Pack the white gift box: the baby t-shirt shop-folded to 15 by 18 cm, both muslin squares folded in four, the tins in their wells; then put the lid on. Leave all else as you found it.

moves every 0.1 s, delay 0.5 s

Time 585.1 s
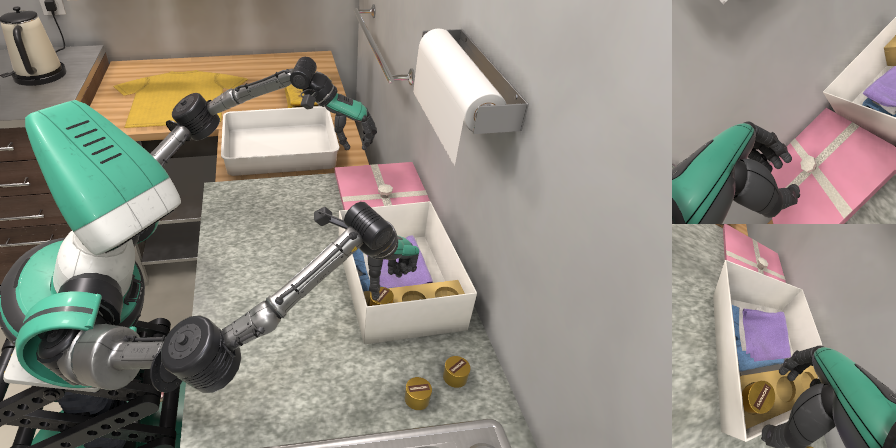C540 R527687428503599488554509584067t515506624i524588626m506588626r490540566l478539559e450671373 L515676539514599499401514508028t515475624i521432626m504431626r487431621l472429609e411669559

R509510466495502487500
R510513466495503488500
R511516466495503489500
R509520469496503490500e486511480
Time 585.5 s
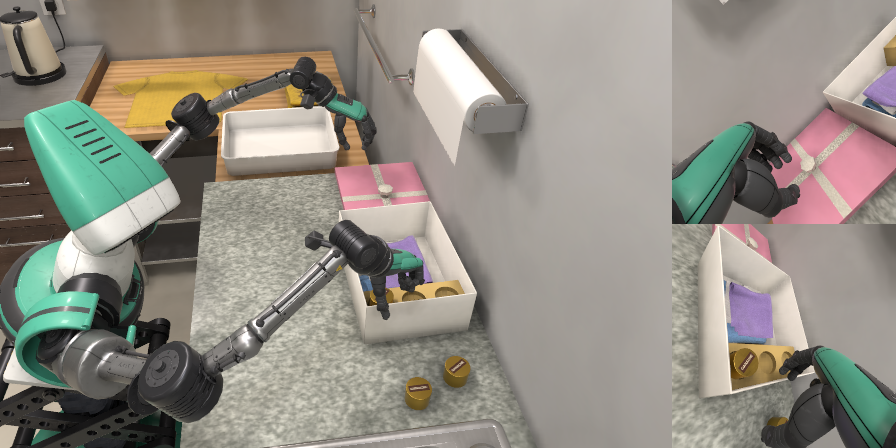C540 R532686414523596483556501583068t515505624i524588626m506588626r490540566l478539559e445673360 L515676539514599499401514508028t515475624i521432626m504431626r487431621l472429609e411669559

R507523476497502492500
R504524486498501495500
R501525496
R500521500
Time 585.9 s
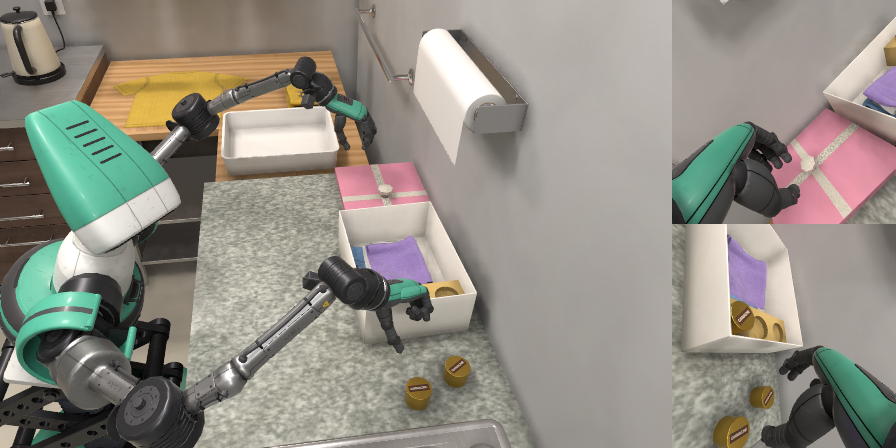C540 R536690401538589477558497581068t515505624i524588626m506588626r490540566l478539559e439678349 L515676539514599499401514508028t515475624i521432626m504431626r487431621l472429609e411669559

R500515500
R499507500
hold
hold
